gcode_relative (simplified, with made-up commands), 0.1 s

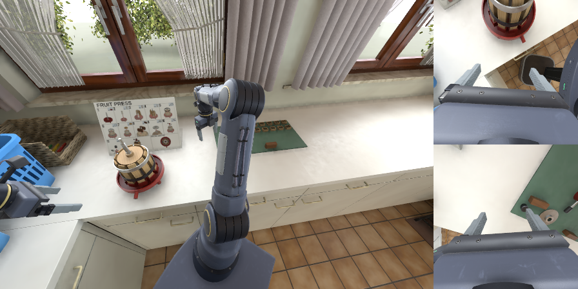R 350 -539 144, -8 2 -100, -31 -95 0, 88. L 523 13 217, 3 -42 -91, -100 -8 0, 110. Base. Head -59 46. Camera 14 -70 664, 36 -59 -72, -86 -52 0

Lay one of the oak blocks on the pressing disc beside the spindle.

T1 G91 G1 X-13.8 Y-21.5 Z-10.7 A-0.3 B-1.0 C-5.3 S88.3
T2 G91 G1 X0.1 Y-0.3 Z0.0
